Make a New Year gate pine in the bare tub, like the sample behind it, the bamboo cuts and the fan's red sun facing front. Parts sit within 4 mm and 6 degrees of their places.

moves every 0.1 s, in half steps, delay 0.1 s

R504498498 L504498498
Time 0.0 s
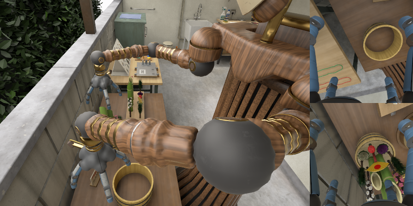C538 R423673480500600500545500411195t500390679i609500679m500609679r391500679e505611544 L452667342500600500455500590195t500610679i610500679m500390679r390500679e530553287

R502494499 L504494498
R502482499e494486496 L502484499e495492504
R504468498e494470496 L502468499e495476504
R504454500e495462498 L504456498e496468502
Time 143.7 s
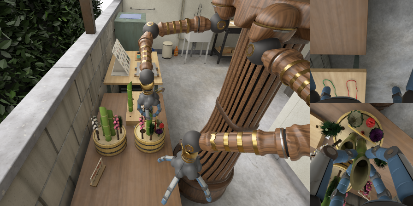C538 R500681449508599507486508401034t500474679i527500679m500528679r472500679e498579545 L540695352500600500566500575195t500636659i638500662m500362662r362500662e618565316

R502462502t500498499i503500499m500502499r498500499
R502434502t500494500i506500500m500505500r495500500e496464504
R504412504i505500500m500504500r496500500e496452508
R502398504e496448506
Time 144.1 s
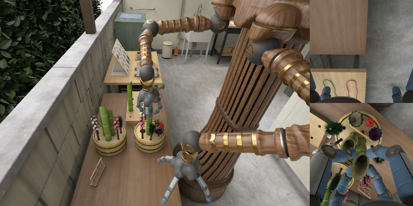C538 R499675449508599507486508401038t500472679i529500678m500530679r470500678e498575546 L540696352500600500566500575195t500636659i638500662m500362662r362500662e618565316

R500398508498502498500i501500500e498446512 Le494504500
R491406524e497452528
R479416543498504498500e500458544 Le492500500
R466442567498506498500e504472560
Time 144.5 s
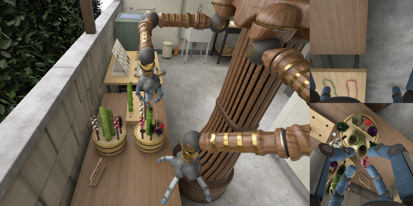C538 R499651451508599505485507401047t500467679i533500678m500533679r467500678e497562551 L540695352500600500566500575195t500636659i638500662m500362662r362500662e618565316

R457466587498506498500e507488574
R453484596498506498500e511496580
R453496598498506498500e515500583
R453500596498506498500e517506577
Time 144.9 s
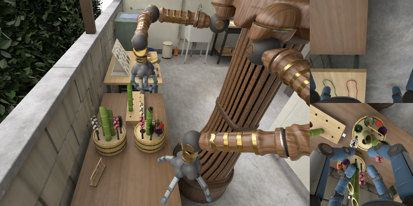C538 R489642469510599503481505402047t500467679i533500678m500533679r467500678e499558569 L540695352500600500566500575195t500636659i638500662m500362662r362500662e618565316

R453500594498506498500e521504577
R453500596498506498500e524504573
R453500596498506498500e524506565
R453504596498506498500e526506563
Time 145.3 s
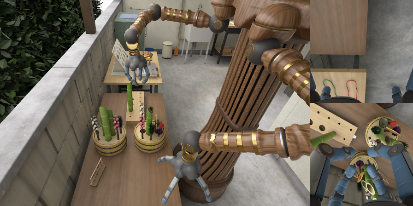C538 R478642489512599500476503403047t500467679i533500678m500533679r467500678e504558588 L540695352500600500566500575195t500636659i638500662m500362662r362500662e618565316

R451508596498506500500e524510555
R451516594498506500500e524516551
R455526592498506500500e523520543
R461542583498506500500e519524535
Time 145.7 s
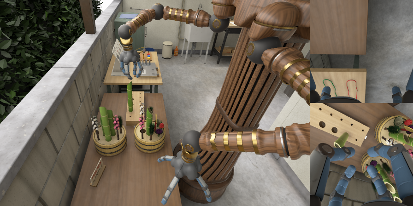C538 R468643508513599498473501404047t500467679i533500678m500533679r467500678e511560602 L540695352500600500566500575195t500636659i638500662m500362662r362500662e618565316

R468554567
R481572539500502500500
R495588518500502500500e500550496
R500590506e498550490
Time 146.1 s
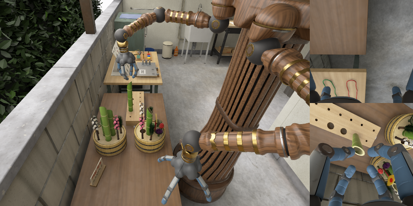C538 R460657524514599496469500405047t500467679i533500678m500533679r467500678e514568608 L540695352500600500566500575195t500636659i638500662m500362662r362500662e618565316

R502580502e498546488
R504564500e496536486
R504548502
R502526502
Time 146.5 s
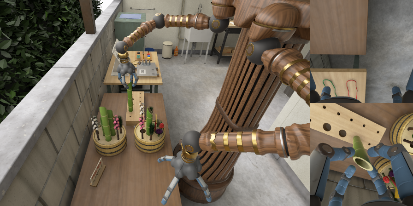C538 R459675525514599496469500405047t500467679i533500678m500533679r467500678e514577606 L540695352500600500566500575195t500636659i638500662m500362662r362500662e618565316

hold
hold
hold
Rt500506499i496500500m500495500r504500500
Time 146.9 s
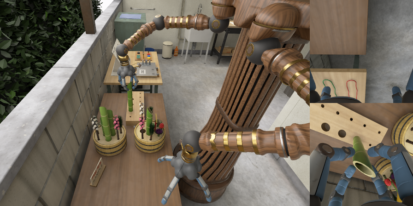C538 R459678525514599496469500405047t500467679i533500678m500533679r467500678e514579606 L540695352500600500566500575195t500636659i638500662m500362662r362500662e618565316

Rt500506499
Rt500505500
Rt500504500i496500500m500495500r504500500
Rt500504500i496500500m500495500r504500500
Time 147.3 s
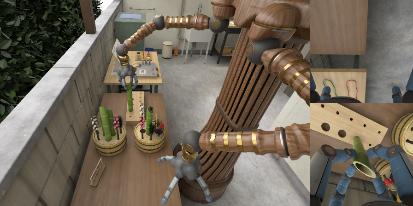C538 R459678525513599496469500405037t500472679i529500678m500529679r470500678e514579606 L540695352500600500566500575195t500636659i638500662m500362662r362500662e618565316

Rt500502500m500495500r504500500
Rt500499500i496500500m500500499r499500500
Rt500503498i496500498m500494497r504500498
Rt500509496i490501495m500488494r511500495
Rt500513494i485501492m500481491r518500492
R502488502t500513494i484500492r518500491
R502468502
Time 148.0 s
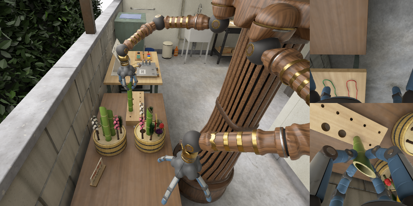C538 R459678525513599496469500405032t500475678i526500678m500526679r473500678e514579606 L540695352500600500566500575195t500636659i638500662m500362662r362500662e618565316

R502442502r516500492
R502418502500502500500e500456508
R504402502500510500500e498444506
R502394502500520500500e502446508
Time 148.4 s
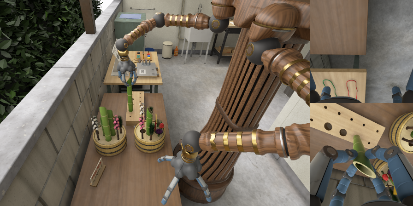C538 R459667525513599496468500405032t500475678i525500678m500526679r473500678e514573608 L540695352500600500566500575195t500636659i638500662m500362662r362500662e618565316

R502392502498528500500e504448510
R502394502498534498500
R504396494500536498500e502444500
R502394486500540500500e498440492
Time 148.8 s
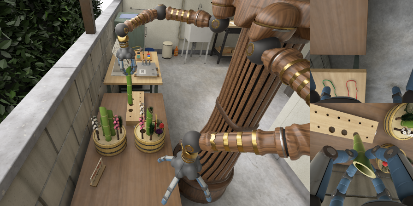C538 R459646525511599493452500412032t500475678i525500678m500526679r473500678e516561611 L540696352500600500566500575195t500636659i638500662m500362662r362500662e618565316

R503400474500542500500e495446484
R503404460498544498500e493446478
R502414442498548498500
R502428428500550500500
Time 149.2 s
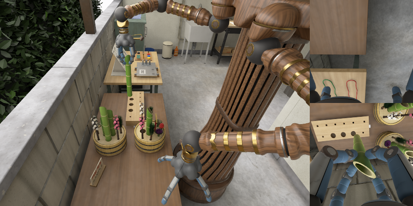C538 R460621518509599490424500435032t500475678i525500678m500526679r473500678e516547609 L540695352500600500566500575195t500636659i638500662m500362662r362500662e618565316

R505446416500550500500
R505462406500550500500e474466435
R505476400498552500500e473468427
R506486398498554500500e473476425
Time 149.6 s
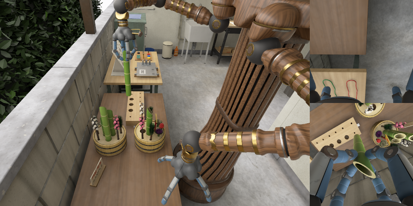C538 R460610502505599488407500464032t500475678i525500678m500526679r473500678e512538597 L540696352500600500566500575195t500636659i638500662m500362662r362500662e618565316

R505494400498554502500e473484421
R505498400498554502500e475484415
R509498400498554500500e479484411
R517498401498552500500e483484409
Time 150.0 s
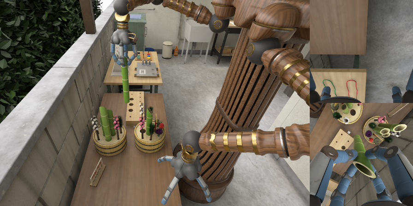C538 R460607476499599487400500510032t500475678i525500678m500526679r473500678e506532580 L540696352500600500566500575195t500636659i638500662m500362662r362500662e618565316

R533498411500550502500i485501492r517499491e489482420
R554496430500546502500e496478438
R571502458498542502500e497494468
R581506487498540502500e496510494
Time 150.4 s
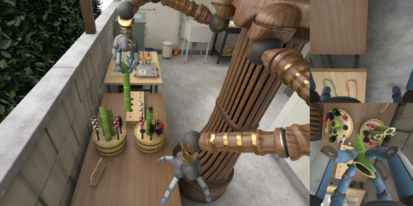C538 R467607456494599489411500546032t500475678i525500678m500526679r473500678e504527563 L540696352500600500566500575195t500636659i638500662m500362662r362500662e618565316

R576526503498540500500e498506500
R564556506498540500500
R548580504500540500500
R534594501500540498500e487532478
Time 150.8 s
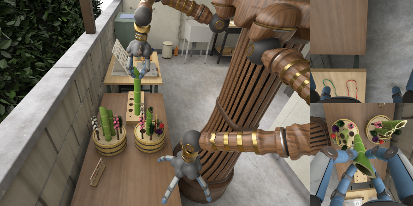C538 R482614454489599490430499572032t500475678i525500678m499526679r473500678e504527563 L540695352500600500566500575195t500636659i638500662m500362662r362500662e618565316

R522600501498536498500e487536476
R514600502498534500500
R510588504500528500500
R508568506500520500500
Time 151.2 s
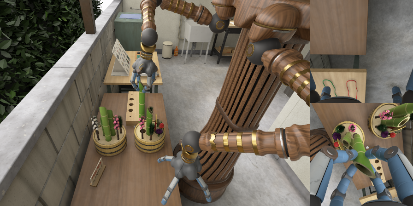C538 R487634454488599493450500587032t500475678i525500678m499526679r473500678e501535558 L540696352500600500566500575195t500636659i638500662m500362662r362500662e618565316

R504542504500512502500e492526486
R502516502e496510490
R502500502e500500496
hold
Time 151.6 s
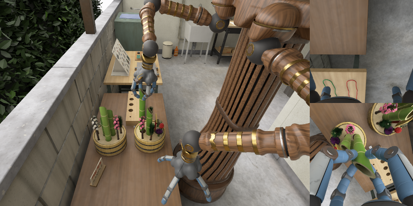C538 R488647454487599495463499593032t500475678i525500678m499526679r473500678e500540555 L540695352500600500566500575195t500636659i638500662m500362662r362500662e618565316

hold
R506500504
R510504506
R512506504
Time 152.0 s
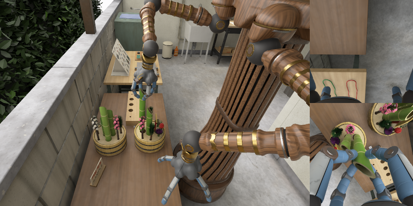C538 R488647454487599495463500593032t500475678i525500678m499526679r473500678e500540555 L540695352500600500566500575195t500636659i638500662m500362662r362500662e618565316

R510506504
R508510504
R504514504
R504520502i486500493
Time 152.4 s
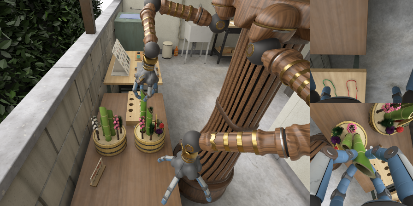C538 R490649454487599495463499593032t500475678i525500678m499526679r473500678e500541555 L540695352500600500566500575195t500636659i638500662m500362662r362500662e618565316

R502524502
R500530502e496518492
R498534502498500498500e496520490
R498534500e494530490
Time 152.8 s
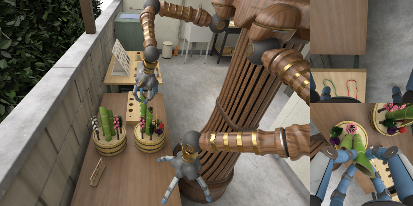C538 R490656455487599495463499593032t500475678i525500678m499526679r473500678e499545554 L540695352500600500566500575195t500636659i638500662m500362662r362500662e618565316

R498530502500500498500e494532488
R498524502e496524492
R500516502e498518490
R502506502500500500500e500506496
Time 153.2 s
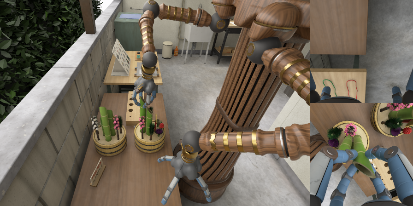C538 R489663454489599495463500593032t500475678i525500678m499526679r473500678e498550553 L540696352500600500566500575195t500636659i638500662m500362662r362500662e618565316

hold
hold
hold
hold
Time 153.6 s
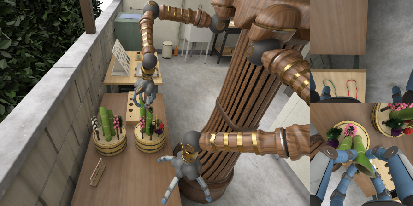C538 R489664454489599495463500593032t500475678i525500678m499526679r473500678e498551553 L540695352500600500566500575195t500636659i638500662m500362662r362500662e618565316

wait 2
R502496502t500509496i489500495m501487494r513499494
Rt500503498i496500498m500495498r504500498
Rt500499500i501500500m500501500r499500500
R502494502t500499500i501500500m500501500r499500500
R502480502t500498500i502500500m500502500r498500500
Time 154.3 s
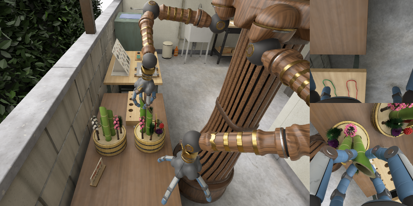C538 R489664454489599495463500593034t500474679i526499678m500527679r472500679e498551553 L540695352500600500566500575195t500636659i638500662m500362662r362500662e618565316

R502462504t500498500i502500500m500502500
R502436504t500495500i505500500m500505500r495500500e504466506
R504414504t500495500r496500500e508450508
R506412508r497500500e510452512
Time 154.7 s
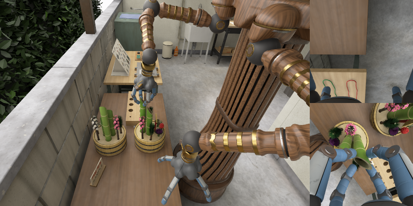C538 R488656454489599495463500593039t500471679i529500678m499530679r470500679e499546555 L540695352500600500566500575195t500636659i638500662m500362662r362500662e618565316

R507424522e511458522
R514440549i501500500e514460547
R525460577e518466569
R531480597e521474583
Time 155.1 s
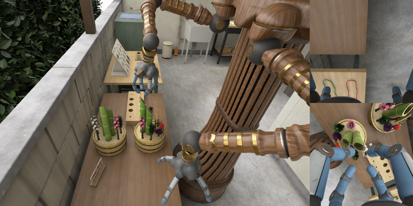C538 R490639459489599495463500593046t500467679i532500678m499533679r467500679e502534562 L540696352500600501566500575195t500636659i638500662m500362662r362500662e618565316

R530490605e525482585
R532498605e531482591
R534500605e531508597
R532500603e532530605
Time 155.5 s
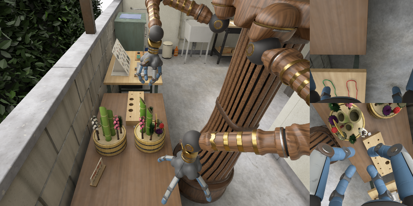C538 R497636481488599495463501593047t500467679i533500678m499533679r467500679e508528582 L540695352500600500566500575195t500636659i638500662m500362662r362500662e618565316

R530500603
R532500605
R533498601e557490586
R527500583e552486570
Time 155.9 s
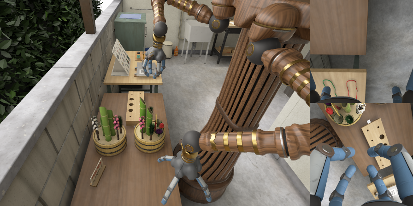C538 R503636504488599495462501593047t500467679i533500678m499533679r467500679e518531606 L540695352500600501566500575195t500636659i638500662m500362662r362500662e618565316

R520500561
R511500534
hold
hold
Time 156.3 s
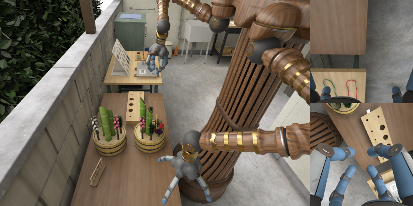C538 R508636517489599495463501593047t500467679i533500678m499533679r467500679e528529618 L540695352500600500566500575195t500636659i638500662m500362662r362500662e618565316

hold
hold
hold
hold
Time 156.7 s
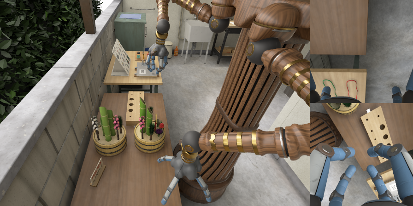C538 R507636517489599495463500593047t500467679i533500678m499533679r467500679e528529618 L540696352500600500566500575195t500636659i638500662m500362662r362500662e618565316

hold
hold
hold
hold
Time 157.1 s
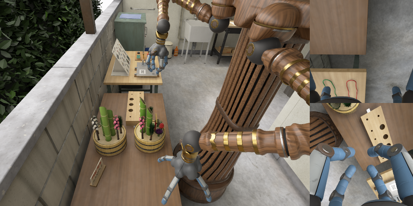C538 R508636518489599495463500593047t500467679i533500678m499533679r467500679e528529618 L540695352500600500566500575195t500636659i638500662m500362662r362500662e618565316

hold
hold
hold
hold
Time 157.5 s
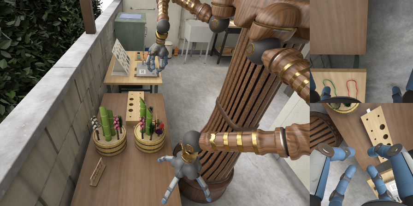C538 R508636517489599495463500593047t500467679i533500678m499533679r467500679e528529618 L540695352500600500566500575195t500636659i638500662m500362662r362500662e618565316

done
